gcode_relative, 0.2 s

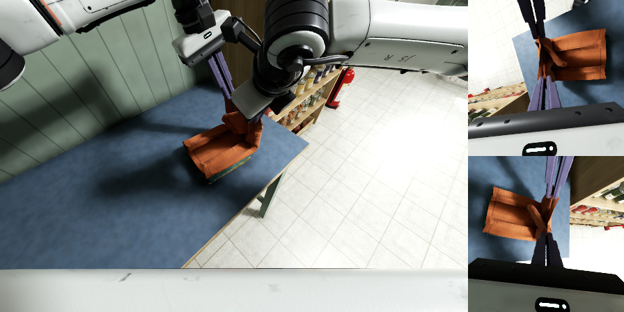R 480 -54 180, 48 3 -88, 57 -77 28, 4. L 571 14 181, 1 -34 -94, -57 77 -28, 6. Base. Head 0 54. Camera 143 0 481, 58 0 -81, 0 -100 0

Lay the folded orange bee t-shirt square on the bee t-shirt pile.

T1 G91 G1 X-7.5 Y11.7 Z-0.8 A0.0 B1.0 C-0.5 S1.2
T2 G91 G1 X-7.6 Y11.8 Z-1.9 A-0.6 B0.8 C-0.4 S7.1
